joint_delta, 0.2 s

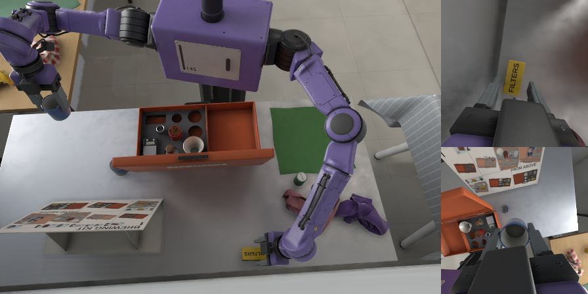R joints 148 90 69 120 -22 -140 75, 386 -388 403, 24 5 -97, 20 -98 0, 55. L joints 97 39 51 63 -25 -60 -59, 631 265 76, 11 -39 -91, -97 -22 -3, 58. Torso joints 837. Base. Camera 727 160 1111, -39 -8 -92, -19 98 -1

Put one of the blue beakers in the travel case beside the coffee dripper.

R500500500500501500501495 L491494501493500507495500 B500500500
